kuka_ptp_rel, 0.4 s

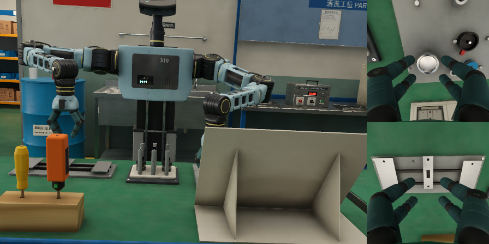R joints 109 76 -114 124 90 -82 -43, 389 -293 126, 0 0 -100, 0 100 0, 39, tips 19 -28 131, 19 27 131, -19 27 131, -19 -27 131. L joints 71 45 -82 91 -104 84 130, 507 213 44, 0 0 -100, 9 100 0, 41, tips 19 29 131, 19 -29 131, -19 -29 131, -19 28 131. Torso joints 740. Base. Camera 1563 62 415, -98 4 -19, 4 100 5

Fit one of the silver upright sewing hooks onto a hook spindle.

R: PTP_REL {A1 0.01, A2 0.04, A3 0.00, A4 0.05, A5 -0.02, A6 0.00, A7 0.01}
R: GRIP(39.2)
L: PTP_REL {A1 -1.34, A2 -0.53, A3 -0.54, A4 -1.09, A5 -0.98, A6 -1.61, A7 -0.29}
L: GRIP(41.3)
